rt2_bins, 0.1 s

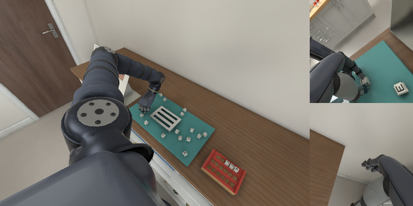R 486 -199 470, 0 0 -100, 100 0 0, 96, tips 15 -12 123, 21 106 124, 4 106 125, -13 107 122, -28 104 102. L 308 544 30, 0 0 -100, 96 26 1, 3, tips 15 -34 124, 16 -60 124, 6 -44 69, -10 -41 61, -21 -40 55. Base. Head 59 47. Camera 91 68 652, 35 58 -73, 85 -52 0

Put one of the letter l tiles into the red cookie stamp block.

0 128 128 128 128 128 128 0 128 128 128 128 128 128 128 128 128 128 128 128 128 128 128 128 128 135 127 128 128 255 128 128 128 128 128 128 128 128 128 128 128 128 128 128 128 128 128 128 128 128
